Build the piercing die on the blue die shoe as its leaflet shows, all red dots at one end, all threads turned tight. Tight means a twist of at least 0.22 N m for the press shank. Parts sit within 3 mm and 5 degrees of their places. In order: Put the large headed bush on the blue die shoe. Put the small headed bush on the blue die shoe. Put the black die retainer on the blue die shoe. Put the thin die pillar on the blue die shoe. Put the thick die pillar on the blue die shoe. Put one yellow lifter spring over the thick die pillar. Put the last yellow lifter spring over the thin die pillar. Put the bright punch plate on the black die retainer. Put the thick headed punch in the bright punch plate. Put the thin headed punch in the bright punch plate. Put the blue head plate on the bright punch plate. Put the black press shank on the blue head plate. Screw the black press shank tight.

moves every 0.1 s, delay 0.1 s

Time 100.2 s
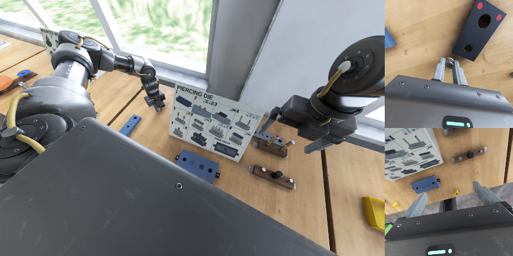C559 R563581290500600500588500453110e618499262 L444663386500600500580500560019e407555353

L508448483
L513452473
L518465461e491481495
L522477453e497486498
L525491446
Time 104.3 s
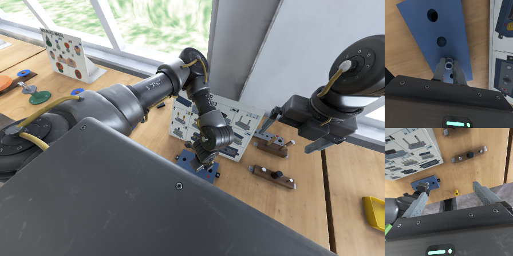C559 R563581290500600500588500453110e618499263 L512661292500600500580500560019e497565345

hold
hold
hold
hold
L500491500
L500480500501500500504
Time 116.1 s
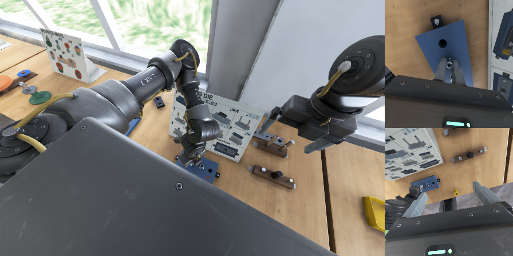C559 R563581290500600500588500453110e618499263 L500661297500600500580500560015e490562350

hold
hold
hold
L499501500500500500513
hold
hold
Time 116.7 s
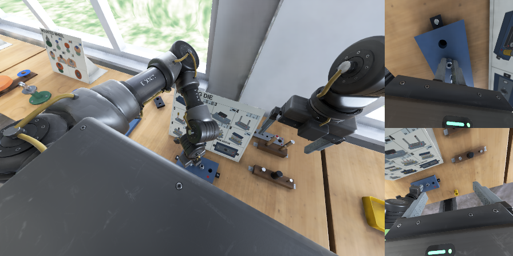C559 R563581290500600500588500453110e618499263 L500661297500600500580500560022e489563350

hold
hold
hold
L500491500
L498483502500500500540
L489475510500501500540
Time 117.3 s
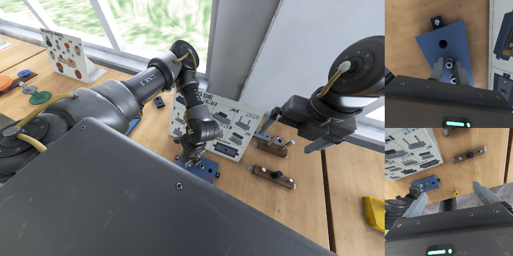C559 R563581290500600500588500453110e618499263 L500658297500600500580500560028e490560350

L479474519500501501540
L467479530500502500536
L458487537500502500500
L452494542500502500500
L453496542500502500500
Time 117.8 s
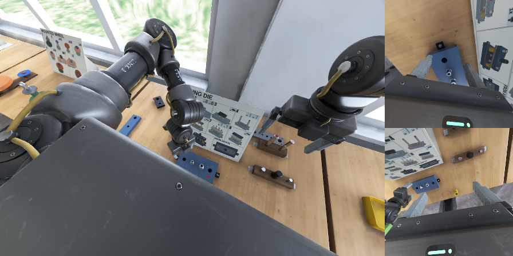C559 R563581290500600500588500453110e618499263 L484650311500600500582500558078e463551360

L453498541500502500500e396500506
L454497541500502500500
L455498543500502500500
Re500500501 L457497545501502500500e411499478
Re500499501 L460498548501502501500e425501475
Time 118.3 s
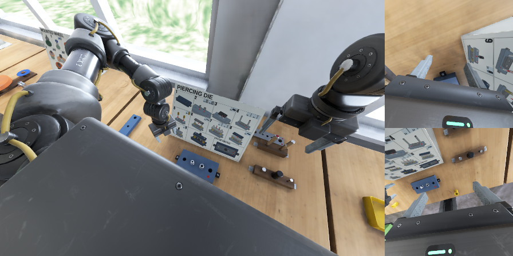C559 R563581290500600500588500453110e618498263 L463648331501600500584500555078e416549357

L464498551500502501500e441499476
L470498555500502500500e458494480
L476498557500502500500
L482497559501502500500
L486497561501502500500
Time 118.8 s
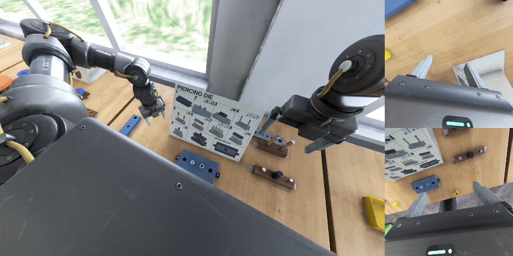C559 R563581290500600500588500453110e618498263 L449647357500600499585500552078e397548348

L490497561501502500500
L491498562501503500500
L492498561
L492500561501502501500
L493503558500502501500e531500516
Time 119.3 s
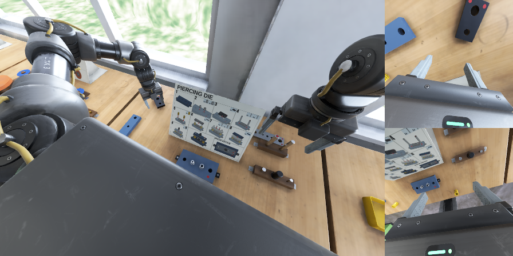C559 R563581290500600500588500453110e618498262 L444646385500600500587500549078e403547351

L493509555500502500500e535503517
L494518545501502500500e533511514
L496525533501502500500
L498525519501502501500
L499518508
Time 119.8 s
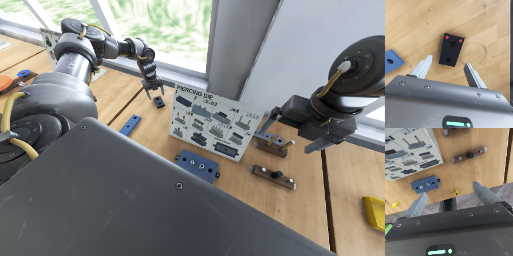C559 R563581290500600500588500453110e618498262 L441654405500600499589500546078e417553357

L500510502
hold
hold
hold
hold
L500506499
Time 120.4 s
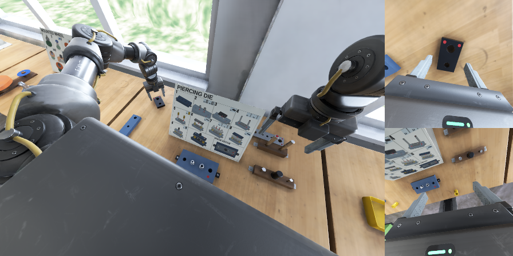C559 R563581290500600500588500453110e618499263 L441657406500600500589500546078e419555358

L500513499
L500522498
L501526499
L501523500
L500516500
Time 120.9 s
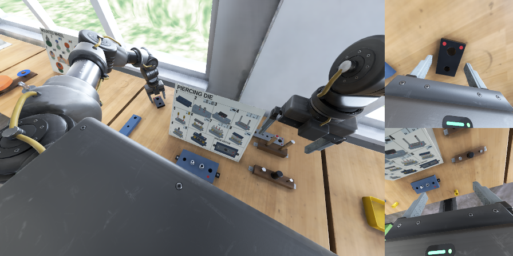C559 R563581290500600500588500453110e618499263 L441665405500600500589500546078e422561358

L500508500
hold
hold
L500499500500500500460
L500499500500500500460
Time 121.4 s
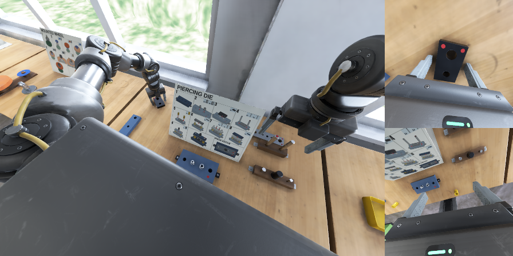C559 R563581290500600500588500453110e618499263 L441668405500600500589500546078e422562358

L500500500500500500460
L500500499500500500460
L500500500500500500490
L500500500500500500490
L500500500500500500490
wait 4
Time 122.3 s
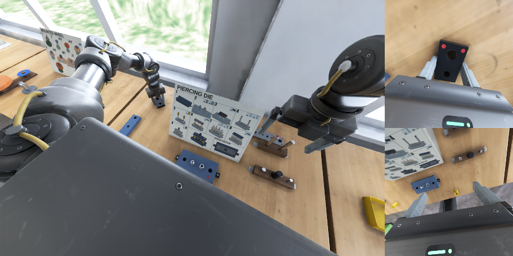C559 R563581290500600500588500453110e618499263 L441668405500600500589500546056e422562358

L500493500500501500500
L500484500500504500500
L500468500500510500500
L500455499500515500500e484473497
L501447498500518499500e483468497
L501446496500520499500
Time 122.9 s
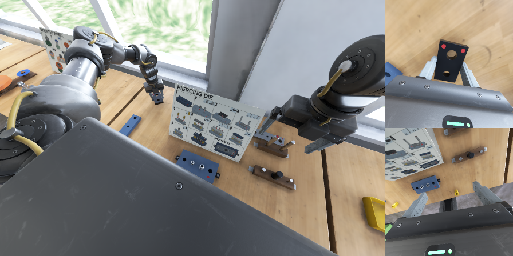C559 R563581290500600500588500453110e618499262 L441654405500600500595500530056e417553357

L502452492500521500500
L503459488500521500500
L504466482500521500500
L505471477500521500500
L506478470500520500500
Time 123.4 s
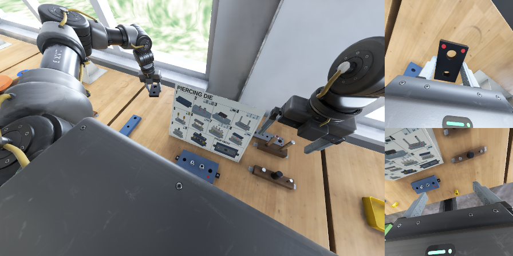C559 R563582289500600500588500453110e618499262 L442637399500600500600500496056e409541354

L507484465500520500500
L508491459500521500500
L509496455499521500500
L510500451499521500500
L510502449499520500500e488498493
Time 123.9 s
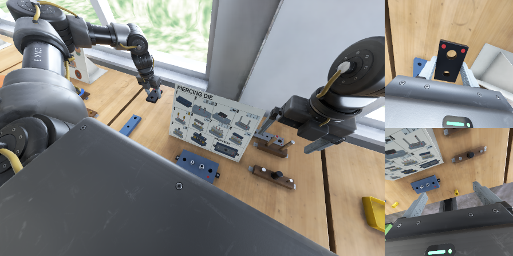C559 R563582290500600500588500453110e618499262 L446633380500600500593500463056e400538349

L510504448500520500500
L510504447499521500500
L511504448499521500500
L512504450499521500500
L515504451500520500500
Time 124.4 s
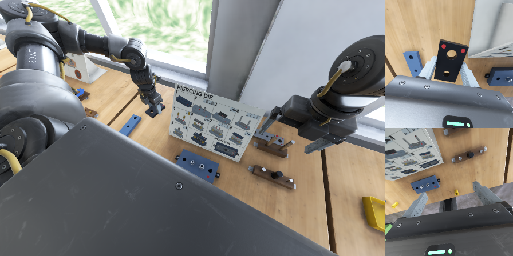C559 R563581290500600500588500453110e618499262 L451636356500600500575500434056e398539348

L517504453500520500500e518501510
L521504455499520500500e528500514
L524504456499521500500e537501517
L527504458499521500500e546503519
L530503461500521500500e556505519
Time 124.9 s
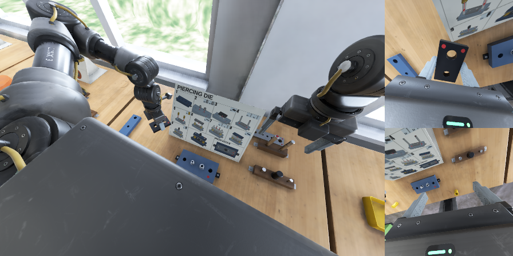C559 R563581290500600500588500453110e618499262 L461639335500600500548500413056e412540355

L531503465500519500500e561505517
L531503469499517499500e565495512
L531503470499516499500e588468504
L531503471500517500500e607452494
L532502472501518501500e611458483
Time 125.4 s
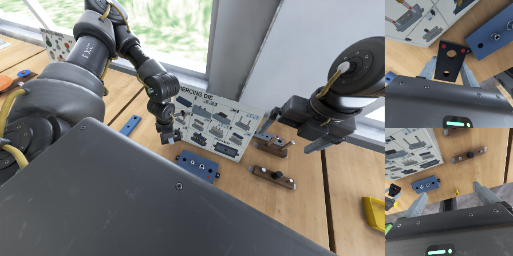C559 R563581289500600500588500453110e618499262 L476642320501600500521500402056e451533360

L536501470500519500500e588486480
L538503467500519500500e564513486
L538505466499520500500e549531489
L537506468499521500500e545534487
L536507469500521499500e546528482
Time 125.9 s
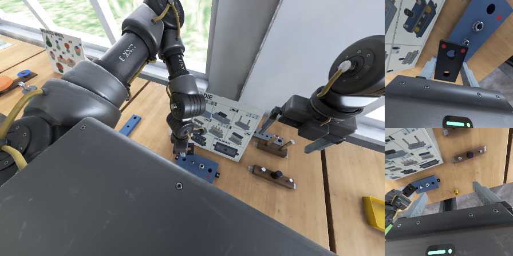C559 R563581290500600500588500453110e618499263 L494644305500600500489500401056e483538354

L535509469500520499500e545521479
L530514474500518500500e539520479
Re501500499 L522516481500515500500e527519484
Re500499499 L511517489500510500500e514519491
Re500499500 L503514497500505499500e505516497
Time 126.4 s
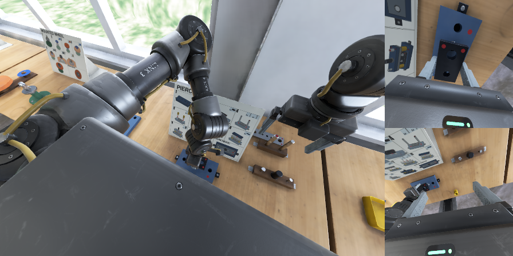C559 R563581290500600500588500453110e617498263 L506651295500600500462500408056e498548346

L499510500e500510501
Re500501501 L499505501e499506501
L501501500e500500500
L501499499
hold
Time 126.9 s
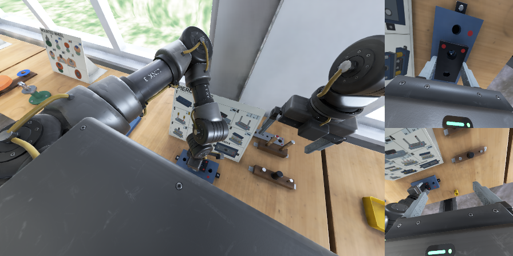C559 R563581290500600500588500453110e617498262 L506654295500600500461500408056e499551346

hold
hold
L499499500
L499501500
L499504500
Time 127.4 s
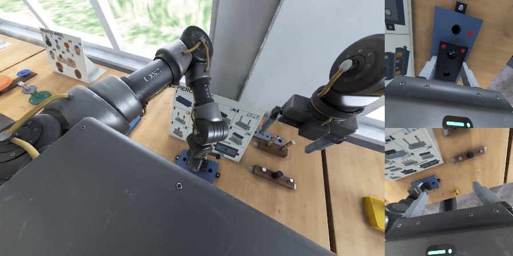C559 R563581290500600500588500453110e618498262 L506655295500600500461500408056e499552346

L500507500
L500509500
L499510499e495515503
L499508500e492518502
L500505499e491517504
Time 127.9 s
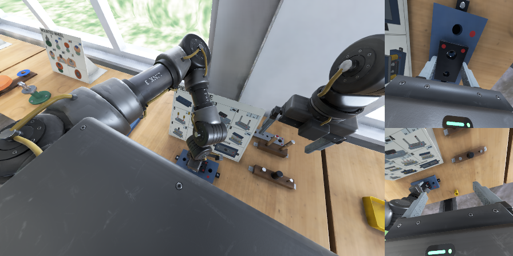C559 R563581290500600500588500453110e618499262 L506660295500600500461500408056e497559346

L500502500e495509502
Le497504501
hold
hold
hold
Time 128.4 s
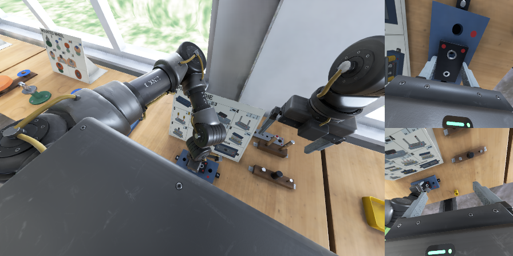C559 R563581290500600500588500453110e618499263 L506661295500600500461500408056e495562347

L500500500500500500513
hold
hold
hold
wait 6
L500492500
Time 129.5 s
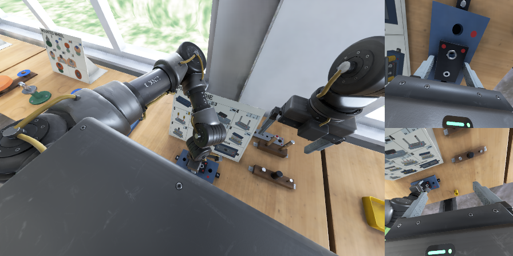C559 R563581290500600500588500453110e618499263 L506661295500600500461500408069e495562347

L500483501500499500485
L501469506500498500500e500466503
L501459513500496500500e493453507
L502452522500494500500e481443511
L503452528500492501500
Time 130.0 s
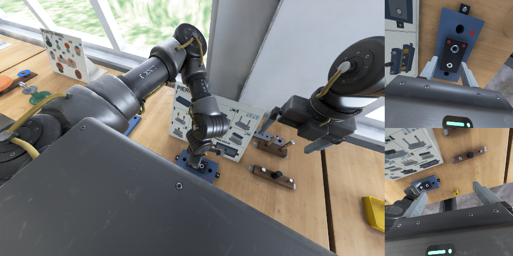C559 R563582290500600500588500453110e617499263 L506646299501600500465501406054e492545350

L503461527499493501500
L502472522499495500500
L501485513500497500500
L500494506
L500499501
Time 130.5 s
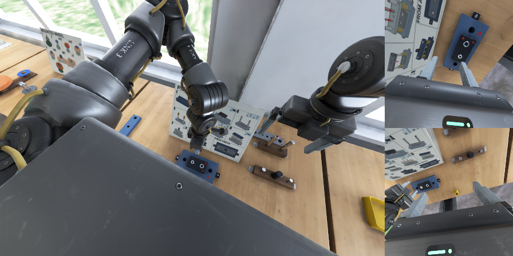C559 R563581290500600500588500453110e618499263 L507634308500600500473500404054e483532353

hold
hold
B500500504
B500500515
B500500532
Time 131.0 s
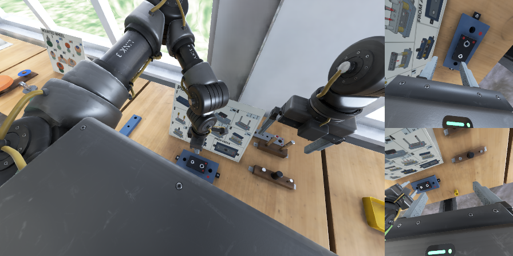C559 R563582290500600500588500453110e617499263 L507634308500600500473500404054e482532353

B500500548
R497500502 L497500501 B500500561
B500500569
B500500573
B500500571
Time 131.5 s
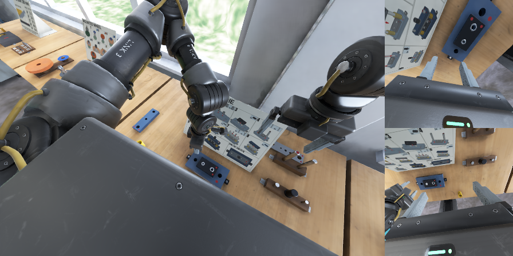C559 R563582290500600500588500453110e617499263 L507634308500600500473500404054e482532353

B501500563
B501500553
B500500539
B500500522
R501499498 L501500499 B497500506
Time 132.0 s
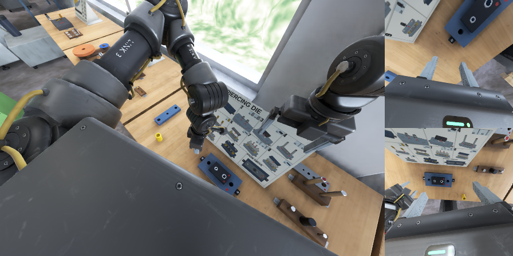C559 R563582290500600500588500453110e618499263 L507634308500600500473500404054e483532352

L502500498 B488500500
B474500498
R499499496 B460500497
B449500495
B440501496
